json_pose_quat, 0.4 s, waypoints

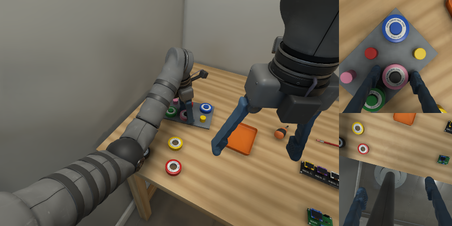R 327 -94 293, 0 0 -100, 13 -99 0, 124. L 657 65 31, 8 -15 -98, -87 -50 0, 66. Camera 100 17 580, 70 15 -70, 21 -98 0
{"right": {"position": [0.327, -0.094, 0.293], "rotation": [0.001, -0.998, -0.067, 0.001], "gripper": 0.124}, "left": {"position": [0.657, 0.065, 0.031], "rotation": [0.045, 0.862, -0.499, 0.075], "gripper": 0.066}}

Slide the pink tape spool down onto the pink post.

{"left": {"position": [0.657, 0.065, 0.033], "gripper": 0.044}}
